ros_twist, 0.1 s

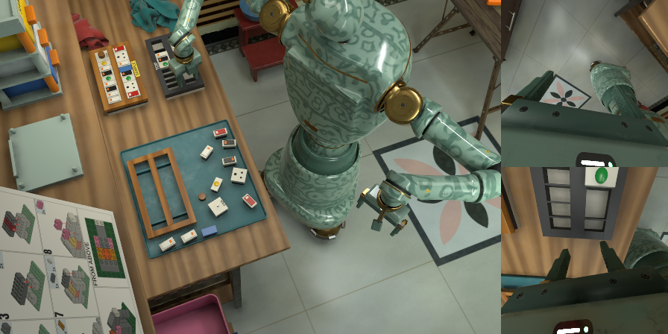R 317 -461 853, 1 -1 -100, -99 14 -2, 57. L 329 379 987, 0 0 -100, 0 -100 0, 110. Base. Camera 929 444 2214, -34 -32 -89, -70 72 1

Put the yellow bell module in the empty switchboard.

right_twist: {linear: {x: 0.126, y: 0.231, z: -0.001}, angular: {x: -0.02, y: 0.01, z: 0.34}}
right_gripper: {position: 0.057}
left_twist: {linear: {x: 0.000, y: 0.000, z: 0.000}, angular: {x: 0.00, y: 0.00, z: 0.00}}
left_gripper: {position: 0.110}
cmd_vel: {linear: {x: 0.000, y: 0.000}, angular: {z: 0.00}}
